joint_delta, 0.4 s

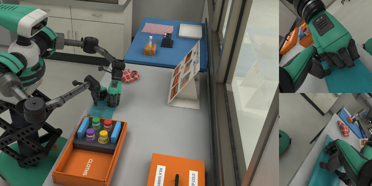R joints 85 37 -79 101 95 -60 -34, 475 12 19, 4 0 -100, -4 100 0, 38, tips 15 20 124, 21 74 125, 4 73 125, -13 74 122, -28 76 109. L joints 89 31 -80 79 105 -64 -46, 559 19 20, -3 -1 -100, -5 100 0, 38, tips 15 -20 124, 21 -73 126, 4 -73 126, -12 -74 122, -28 -75 110. Torso joints 179. Base. Camera 948 -1320 1014, -14 82 -55, 98 19 4

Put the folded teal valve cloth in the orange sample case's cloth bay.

R496498498497497503498501t500500500i500500500m500500500r500500500l500500500 L496498500496499502496501t500500500i500500500m500500500r500500500l500500500 B500500500
